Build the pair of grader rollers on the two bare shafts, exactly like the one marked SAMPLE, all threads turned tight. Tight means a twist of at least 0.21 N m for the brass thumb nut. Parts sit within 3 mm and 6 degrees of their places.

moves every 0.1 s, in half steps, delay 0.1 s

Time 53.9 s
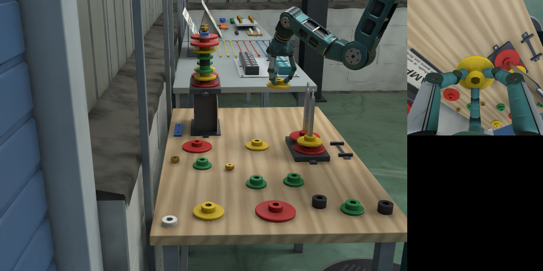C520 R571605682499600500536501407034t500475652i522513652m477513652e626578629

R567454410499482497500
R570470407499480497500
R561484420497482498500
R545492441497488498500
R524498466498494499500
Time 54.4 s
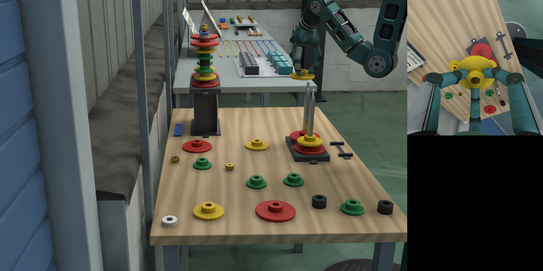C520 R588595660500600500551501414034t500475652i522513652m477513652e641581618

hold
hold
R499500502498500499500
hold
R500500500
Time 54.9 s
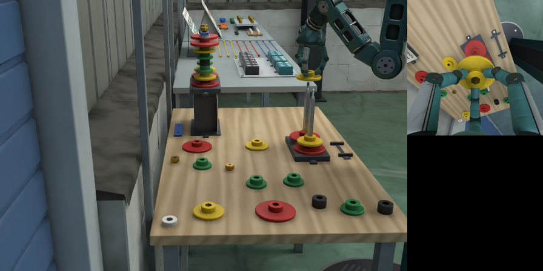C520 R590595657500600500552500415034t500475652i522513652m477513652e642581617

R500510500500496500500
R499524502500494500500
R501534503500496500500
R502536501
R501536498i484492493m516492493
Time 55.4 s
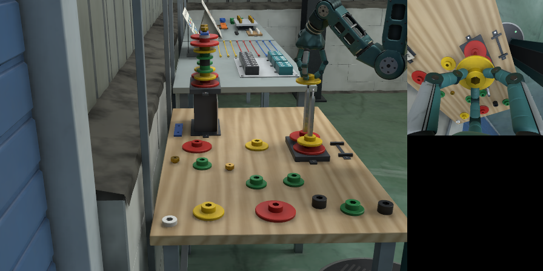C520 R590601658500600500555499416034t500475652i522513652m477513652e646581615

R501536498
R500536500
R500538500i484492493m516492493
R500556500i484492493m516492493
R500576500i484492493m516492493
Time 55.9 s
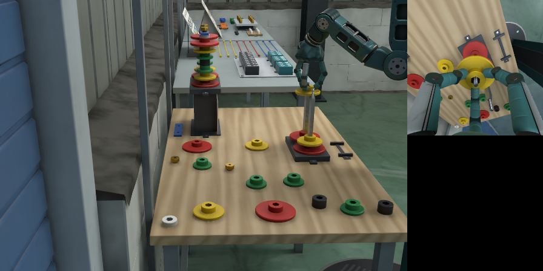C520 R590611658500600499555499416034t500475652i522513652m477513652e652580611

R502578501i484492493m516492493
R500566500t500509496i486493494m514493494
R500542500t500504499i494497498m506497498
Rt500499500i501500500m499500500
Rt500499500
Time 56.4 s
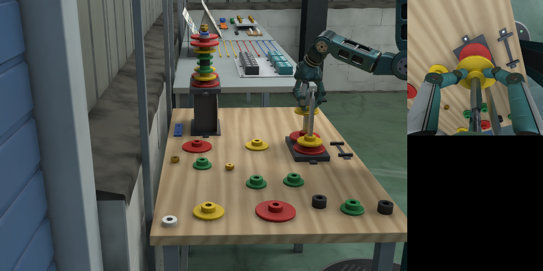C520 R590627657500600499555499416035t500475652i523513652m477513652e655580609

Rt500498500i501501500m499501500
Rt500498500i501501500m499501500
Rt500497500i503501500m498501500
Rt500497500m498501500
Rt500497500
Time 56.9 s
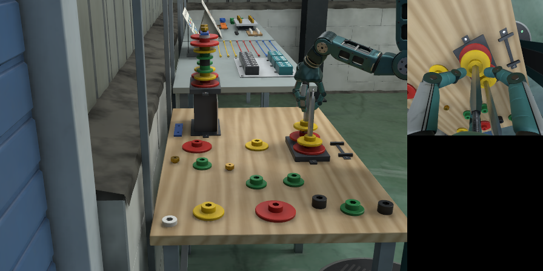C520 R590627657500600500555500416042t500471652i525515652m474515652e655580609

Ri501501500
hold
Rt500499500m499501500
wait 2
R500472500t500498500i502501500m498501500
R500438500
R499406502i502501500
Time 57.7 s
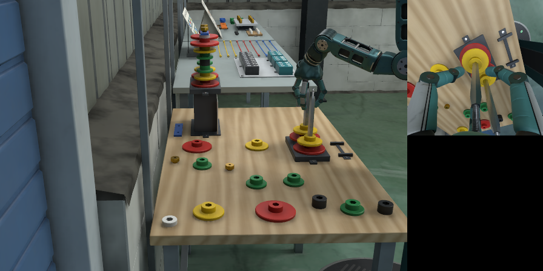C520 R590621658500600500555500416049t500467652i528516652m471517652e654580610

R499390502
R493394500
R480412501498498499500
R450444504498494499500
R420476506498490499500
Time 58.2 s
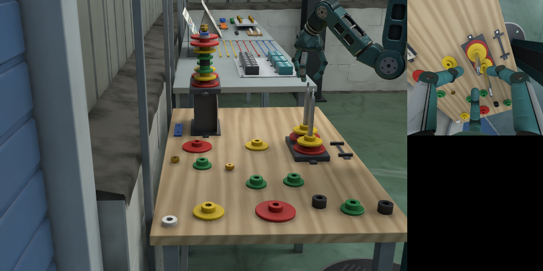C520 R587598658499600500556500417050t500466652i529517653m471517652e644581616

R405520508499490497500
R402554508500492500500
R409578505501494503500
R416588505501496503500
R421596504
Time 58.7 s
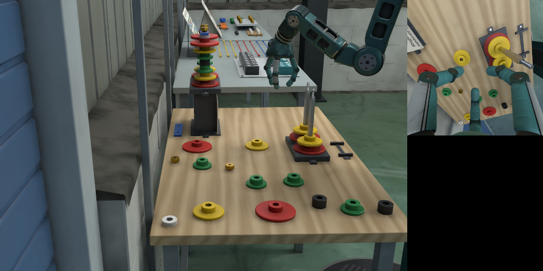C520 R561611660501600500562499422050t500466652i529517653m471517652e627579623

R423600505
R425602506
R430602505
R437604505501502503500
R446600503
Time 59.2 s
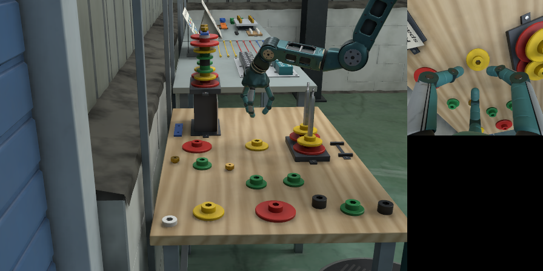C520 R542638661501600499562499421050t500466652i529517653m471517652e614575626

R461586501501502503500
R480566501501502503500
R492538502
R500514500
hold
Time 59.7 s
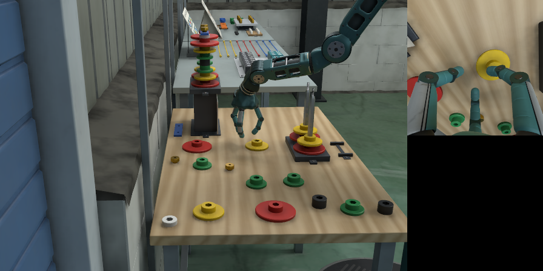C520 R536652661500600499561499421050t500466652i529517653m471517652e605570629

hold
hold
R499500502 B503500507
B510500521
R497500501 B517501537
